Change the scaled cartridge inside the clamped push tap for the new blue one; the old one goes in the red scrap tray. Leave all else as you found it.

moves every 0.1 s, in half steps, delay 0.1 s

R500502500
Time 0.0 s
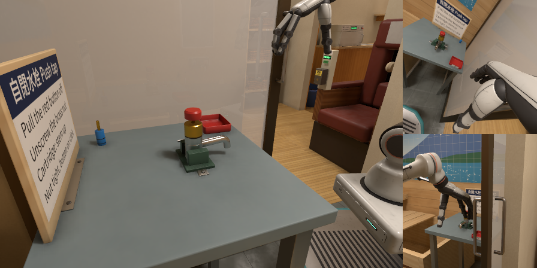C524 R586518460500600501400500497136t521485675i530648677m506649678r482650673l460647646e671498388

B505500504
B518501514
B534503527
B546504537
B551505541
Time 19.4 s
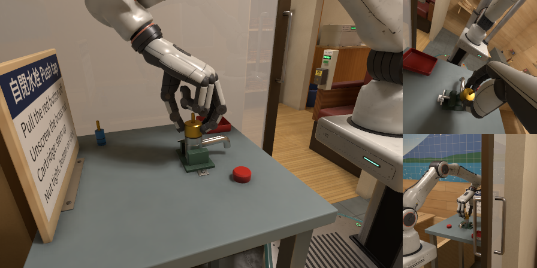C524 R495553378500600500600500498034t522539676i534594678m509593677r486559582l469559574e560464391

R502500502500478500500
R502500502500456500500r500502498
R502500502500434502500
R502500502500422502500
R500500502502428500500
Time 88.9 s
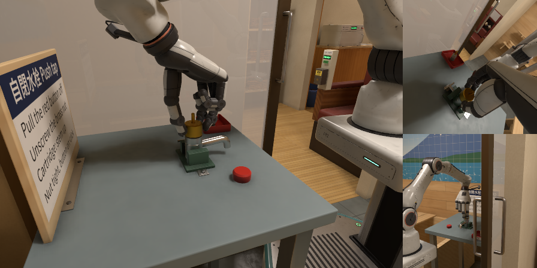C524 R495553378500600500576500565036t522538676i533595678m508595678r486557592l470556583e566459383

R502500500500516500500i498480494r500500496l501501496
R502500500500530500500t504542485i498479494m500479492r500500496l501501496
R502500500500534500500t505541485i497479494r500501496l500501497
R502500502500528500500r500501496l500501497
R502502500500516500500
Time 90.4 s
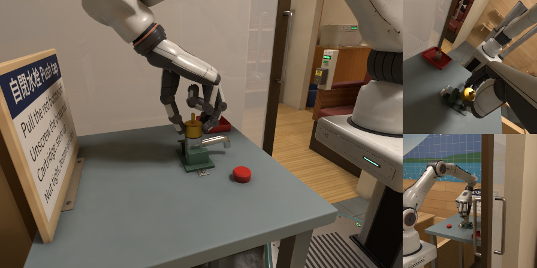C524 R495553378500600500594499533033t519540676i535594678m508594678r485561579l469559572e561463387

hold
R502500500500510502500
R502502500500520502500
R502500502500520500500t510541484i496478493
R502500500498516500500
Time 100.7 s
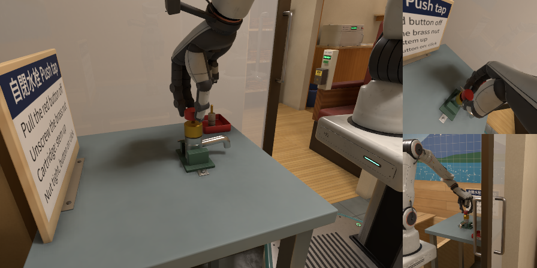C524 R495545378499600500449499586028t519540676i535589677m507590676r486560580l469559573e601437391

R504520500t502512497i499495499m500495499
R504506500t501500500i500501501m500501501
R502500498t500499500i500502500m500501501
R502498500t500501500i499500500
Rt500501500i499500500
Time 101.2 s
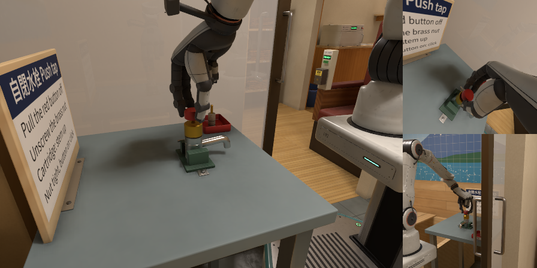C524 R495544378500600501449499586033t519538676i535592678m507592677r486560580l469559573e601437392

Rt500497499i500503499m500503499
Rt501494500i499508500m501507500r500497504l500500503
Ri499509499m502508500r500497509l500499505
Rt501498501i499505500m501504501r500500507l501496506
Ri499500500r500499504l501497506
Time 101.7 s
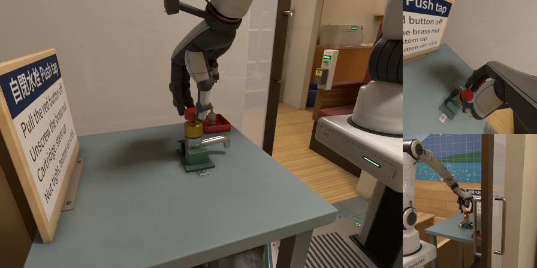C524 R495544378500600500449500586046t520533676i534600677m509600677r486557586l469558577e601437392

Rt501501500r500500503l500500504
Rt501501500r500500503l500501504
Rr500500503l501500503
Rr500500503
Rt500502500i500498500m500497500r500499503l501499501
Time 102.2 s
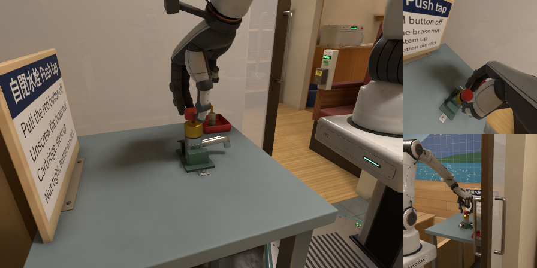C524 R495544378500600500449500586044t521534676i533599678m509599678r486558592l470556584e601437392

Rt500507500i500493500m500491500
Rt500511500i501489500m500488500
Rt500501500i501500500m500499500
Rt501505498i500500499m500499498r500500498l500500499
Rt501512497i499497499m500496497r500500496l500500496
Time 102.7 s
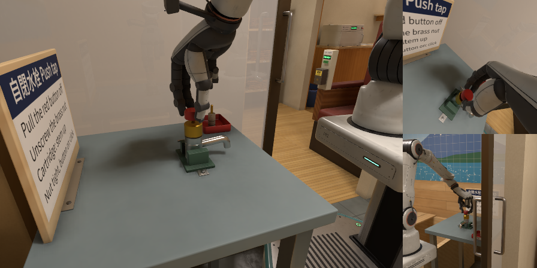C524 R495544378500600500449500586033t521539676i534594677m509593678r486557593l470555584e601437392

R500502500t502516496i499493498m500493497r500500496l501501496
Rr500500496l501501496
Rt501516496i499493498m500491497r500500496l501501496
R500496500r500500496
R500494500r500501496l500501497
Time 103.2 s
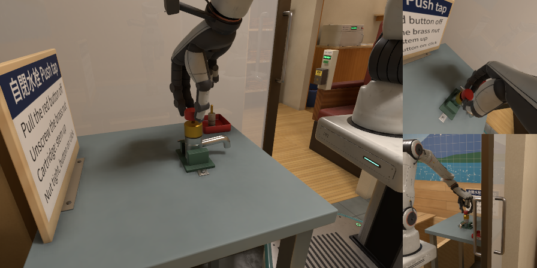C524 R495544378500600500449500586031t521541676i534593677m509593678r486557586l470557577e601437392

R500494500r499501496l500501497
hold
Rr499501497l500501497
hold
Rt501512497i499495499m500494498
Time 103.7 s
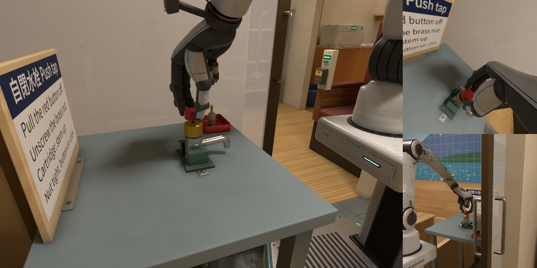C524 R495544378500600500449500586031t521541676i534593677m509593678r486558581l469559573e601437392

Rt500504499i500498499m500498499r500500501l500500501
Rt500499500i500501500m500501500r500499502l500499502
Rt500499500i500501500m500501500
Rt500499500i500502500m500502500
Rt500498500i500503500m500502500
Rt500497500i500503500m500503500
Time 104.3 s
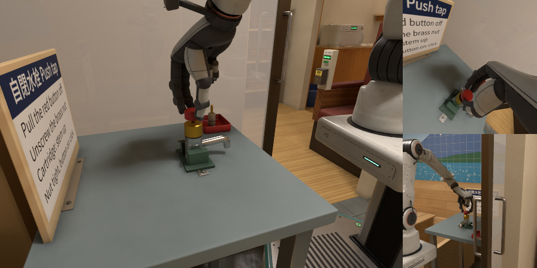C524 R495543378500600500449500586037t521538676i534596677m509596678r486557583l469558575e602437392

Ri500501500
Rt500497500i500501500m500502500r500500504l501500502
Ri500501500r500500506
R500498502t501497501i500503501m500503500r500499505l502497505
R500478502t501492501i500508501m500508500r500500503l501497505
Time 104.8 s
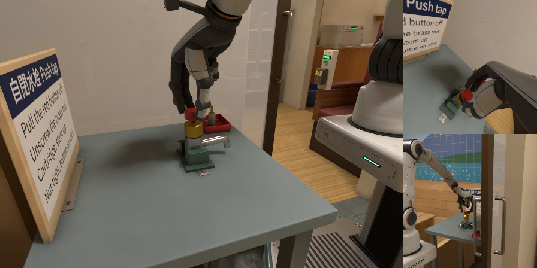C524 R495542378500600500449500586046t521533677i534599678m509600678r486556589l470556579e602437392

R502454502t500487500i500513500m500513500r500500503
R506436502t500487500i500513500m500513500r500500503l500500503
R514430503r500500503
R539436507t500496500l500500502
R561444513r500501502l500501502
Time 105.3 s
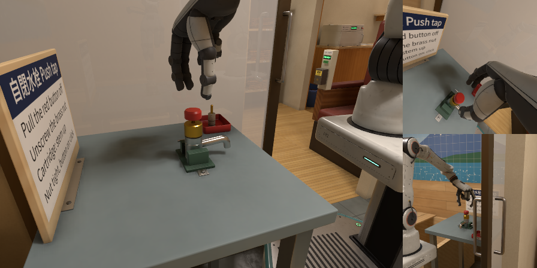C524 R499526379500600500449500586074t521519677i534614678m509615678r486556593l470555583e610435396

R563458513
R551474510
R529490508
R510498503
hold
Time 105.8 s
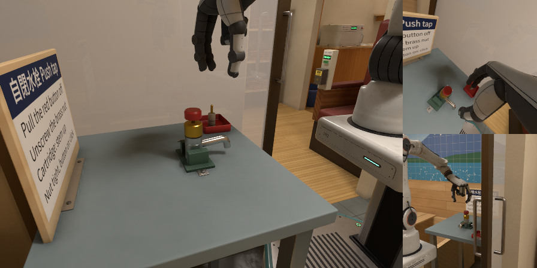C524 R510519381500600500449500586075t521518677i534614678m509615678r486557594l470556585e621433401

hold
hold
hold
hold
hold
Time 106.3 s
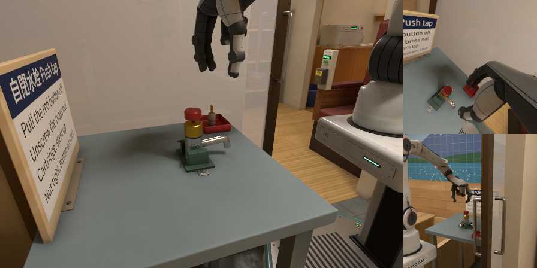C524 R510519381500600500449500586075t521518677i534614678m509615678r486557594l470556585e621433401

hold
hold
hold
hold
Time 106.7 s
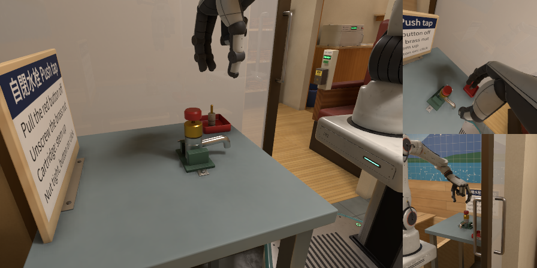C524 R510519381500600500449500586075t521518677i534614678m509615678r486557594l470556585e621433401

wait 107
R500502502
hold
hold
hold
hold
hold
hold
hold
hold
hold
hold
hold
hold
hold
hold
hold
hold
hold
hold
hold
hold
hold
hold
hold
hold
hold
hold
hold
hold
hold
hold
hold
hold
hold
hold
hold
done
